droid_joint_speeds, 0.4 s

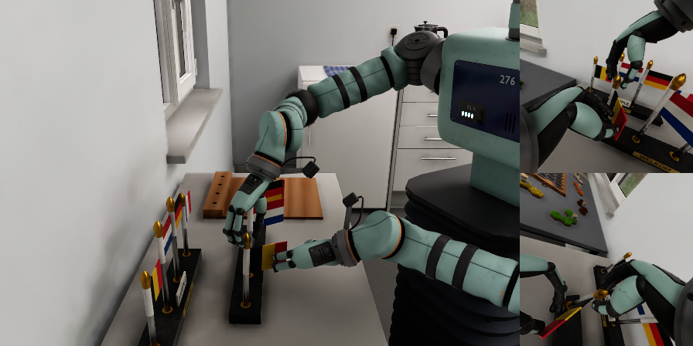R joints 64 34 -53 89 66 -83 66, 579 -61 166, 0 -1 -100, 94 34 -1, 25, tips 12 21 104, 20 59 105, 5 58 105. L joints 41 28 -56 98 13 -45 130, 516 -44 116, 19 -83 -53, -98 -22 0, 13, tips 12 -26 105, 18 -52 105, 4 -52 105. Torso joints 273. Base. Camera 841 601 589, -37 -85 -38, -92 40 -1

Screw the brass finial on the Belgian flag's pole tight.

[0.10, -0.09, 0.23, -0.83, 1.64, 0.14, -3.20, 0.68, 0.000, 0.000, 0.000, 0.000, 0.000, 0.000, 0.000, 0.000, 0.000, 0.00, 0.00, 0.00, 0.00, 0.00, 0.00, 0.00, 0.84, 0.000, 0.000, 0.000, 0.000, 0.000, 0.000, 0.000, 0.000, 0.000, 0.000, 0.000, 0.000, 0.000]
